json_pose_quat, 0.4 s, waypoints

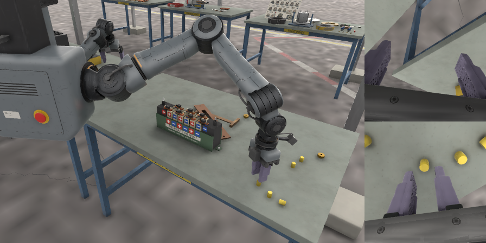R -38 -736 51, 0 0 -100, -89 -46 0, 29. L 674 -11 183, 36 2 -93, -6 100 0, 94. Base. Camera -724 -546 660, 85 9 -52, 11 -99 1
{"right": {"position": [-0.038, -0.736, 0.051], "rotation": [0.000, 0.855, -0.518, 0.001], "gripper": 0.029}, "left": {"position": [0.674, -0.011, 0.183], "rotation": [0.181, -0.027, 0.983, 0.006], "gripper": 0.094}, "base": [0.000, 0.000, 0.000]}

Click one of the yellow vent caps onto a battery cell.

{"right": {"position": [-0.035, -0.740, 0.027]}}
